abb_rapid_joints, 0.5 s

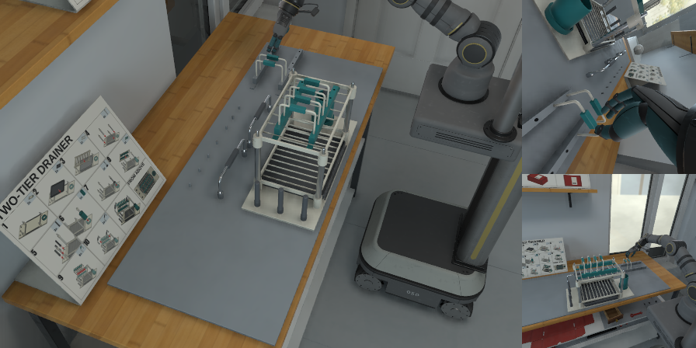R joints 7 58 4 48 41 65 -117, 657 56 134, 34 1 -94, 0 100 1, 21, tips 13 22 105, 20 56 105, 6 56 105. Torso joints 576. Base. Camera 159 1435 1141, 25 -63 -74, -93 -36 0
MoveAbsJ [7.1,58.1,3.7,47.9,40.5,65.1,-117.2], vmax, fine, tool0;
g_MoveTo 21.2;
Set_thumb [12.6,22.2,104.7];
Set_index [20.1,56.2,105.4];
Set_middle [5.9,55.8,105.3];
Set_torso [576.4];
Set_base [0.0,0.0,0.0];

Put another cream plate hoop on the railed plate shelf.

MoveAbsJ [7.2,58.1,3.9,48.9,40.6,64.2,-117.9], vmax, fine, tool0;
g_MoveTo 21.3;
Set_thumb [12.8,22.1,104.7];
Set_index [20.1,55.9,105.4];
Set_middle [5.9,55.9,105.3];
Set_base [0.0,-0.2,0.0];
